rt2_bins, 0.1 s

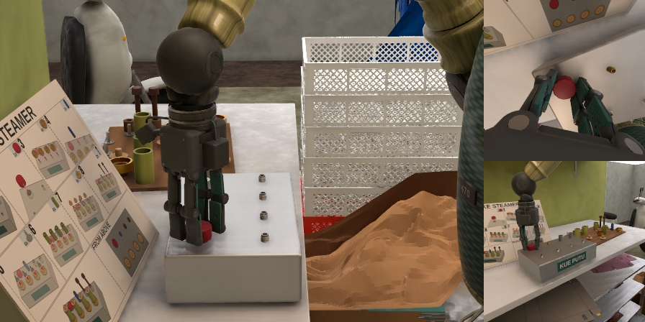R 640 93 105, 0 0 -100, -73 -68 0, 36. Camera 733 1112 581, -14 -92 -35, -99 16 -2

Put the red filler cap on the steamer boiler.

0 128 128 128 128 128 106 194
